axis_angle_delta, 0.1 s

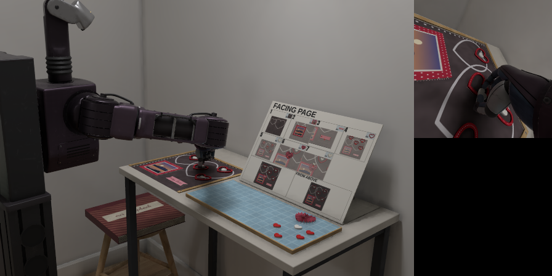R 580 11 11, 2 1 -100, 80 60 2, 8, tips 15 24 90, 15 53 92, 5 37 54, -9 35 48, -18 35 44. Base. Camera -481 -1122 564, 67 69 -27, 72 -69 1

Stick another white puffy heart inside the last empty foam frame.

position: 0.6 1.3 -0.2; rotation: 0.20 -0.77 -0.61 0.4; gripper: 0.0; thumb: 0.0 0.4 -0.2; index: 0.1 -0.5 -0.2; middle: 0.0 0.0 0.1; ring: 0.0 0.0 0.0; little: 0.0 0.0 0.0
base: 0.0 0.0 0.0
